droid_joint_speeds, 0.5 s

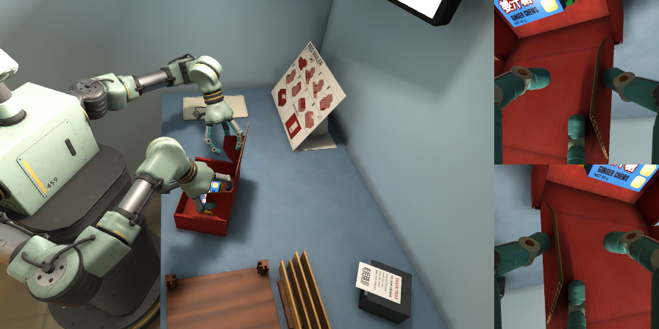R joints 95 10 -78 96 -126 92 147, 517 115 186, 27 41 -87, -10 91 39, 57, tips 0 -35 146, 31 18 146, -33 19 147. L joints 74 66 -47 120 -127 110 128, 478 299 187, 41 -26 -87, -28 88 -39, 56, tips 0 36 147, 31 -18 146, -31 -18 147. Torso joints 286. Base. Camera 750 -346 870, -20 64 -74, 93 36 5

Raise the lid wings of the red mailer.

[0.04, 0.09, -0.07, -0.01, 0.12, -0.10, -0.64, 0.61, 0.000, 0.000, 0.000, 0.000, 0.000, 0.000, 0.003, 0.000, 0.000, 0.04, 0.09, -0.07, -0.08, 0.08, -0.08, -0.69, 0.62, 0.000, 0.000, 0.000, 0.000, 0.000, 0.000, 0.000, 0.000, -0.002, 0.000, 0.000, 0.000, 0.000]
